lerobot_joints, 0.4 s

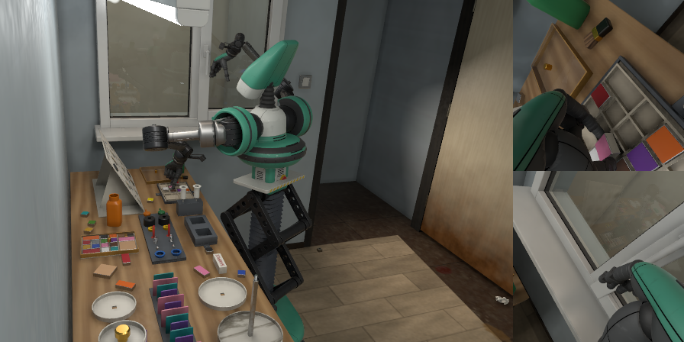R joints 108 44 -56 93 74 -108 42, 501 -202 522, 0 0 -100, 100 -1 0, 96, tips 15 -12 123, 21 106 124, 4 106 125, -13 107 122, -28 104 102. L joints 85 48 -110 114 42 -61 47, 440 152 36, -4 35 -93, -84 49 22, 16, tips 16 -24 124, 15 -65 126, 6 -45 62, -10 -43 56, -22 -42 51. Torso joints 299. Base. Camera -1104 1510 933, 57 -74 -36, -77 -63 9
{"right_j1.pos": 108.2, "right_j2.pos": 43.6, "right_j3.pos": -56.4, "right_j4.pos": 92.8, "right_j5.pos": 73.6, "right_j6.pos": -107.8, "right_j7.pos": 42.1, "right_grip.pos": 100, "right_thumb_x.pos": 15.0, "right_thumb_y.pos": -12.1, "right_thumb_z.pos": 123.1, "right_index_x.pos": 21.1, "right_index_y.pos": 105.7, "right_index_z.pos": 124.2, "right_middle_x.pos": 4.0, "right_middle_y.pos": 106.3, "right_middle_z.pos": 125.3, "right_ring_x.pos": -12.5, "right_ring_y.pos": 106.7, "right_ring_z.pos": 121.6, "right_little_x.pos": -28.1, "right_little_y.pos": 104.4, "right_little_z.pos": 102.2, "left_j1.pos": 84.7, "left_j2.pos": 48.3, "left_j3.pos": -110.2, "left_j4.pos": 114.3, "left_j5.pos": 41.7, "left_j6.pos": -61.2, "left_j7.pos": 46.7, "left_grip.pos": 16, "left_thumb_x.pos": 15.6, "left_thumb_y.pos": -24.1, "left_thumb_z.pos": 124.4, "left_index_x.pos": 15.5, "left_index_y.pos": -64.9, "left_index_z.pos": 125.9, "left_middle_x.pos": 6.2, "left_middle_y.pos": -44.9, "left_middle_z.pos": 62.3, "left_ring_x.pos": -10.4, "left_ring_y.pos": -43.1, "left_ring_z.pos": 55.7, "left_little_x.pos": -22.3, "left_little_y.pos": -42.0, "left_little_z.pos": 50.7, "t1.pos": 299.5, "forward.pos": 0.0, "left.pos": 0.0, "turn_left.pos": 0.0}

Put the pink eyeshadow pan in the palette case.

{"right_j1.pos": 108.2, "right_j2.pos": 43.6, "right_j3.pos": -56.4, "right_j4.pos": 92.8, "right_j5.pos": 73.6, "right_j6.pos": -107.8, "right_j7.pos": 42.1, "right_grip.pos": 100, "right_thumb_x.pos": 14.9, "right_thumb_y.pos": -12.0, "right_thumb_z.pos": 123.1, "right_index_x.pos": 21.1, "right_index_y.pos": 105.6, "right_index_z.pos": 124.3, "right_middle_x.pos": 3.9, "right_middle_y.pos": 106.3, "right_middle_z.pos": 125.3, "right_ring_x.pos": -12.6, "right_ring_y.pos": 106.7, "right_ring_z.pos": 121.6, "right_little_x.pos": -28.2, "right_little_y.pos": 104.3, "right_little_z.pos": 102.2, "left_j1.pos": 85.7, "left_j2.pos": 49.1, "left_j3.pos": -109.6, "left_j4.pos": 115.4, "left_j5.pos": 43.0, "left_j6.pos": -62.0, "left_j7.pos": 45.9, "left_grip.pos": 27, "left_thumb_x.pos": 15.4, "left_thumb_y.pos": -15.0, "left_thumb_z.pos": 124.4, "left_index_x.pos": 15.5, "left_index_y.pos": -75.7, "left_index_z.pos": 125.9, "left_middle_x.pos": 6.2, "left_middle_y.pos": -43.9, "left_middle_z.pos": 66.3, "left_ring_x.pos": -10.4, "left_ring_y.pos": -41.1, "left_ring_z.pos": 59.7, "left_little_x.pos": -21.4, "left_little_y.pos": -41.0, "left_little_z.pos": 53.7, "t1.pos": 299.5, "forward.pos": -0.1, "left.pos": 0.0, "turn_left.pos": 0.0}
